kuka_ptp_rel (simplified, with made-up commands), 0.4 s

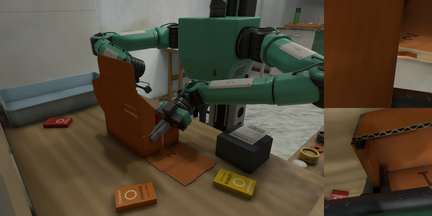R joints 88 24 -95 106 61 -82 86, 604 -31 38, 43 0 -90, 1 100 0, 9. L joints 85 50 -106 127 10 -73 98, 612 194 64, 89 -2 -45, 2 100 -1, 2. Torso joints 502. Base. Camera 976 649 423, -60 -68 -41, -74 67 -2

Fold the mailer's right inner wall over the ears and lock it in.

R: PTP_REL {A1 -0.51, A2 0.18, A3 -0.08, A4 0.05, A5 -0.44, A6 0.39, A7 0.14}
R: GRIP(8.8)
L: GRIP(0.0)
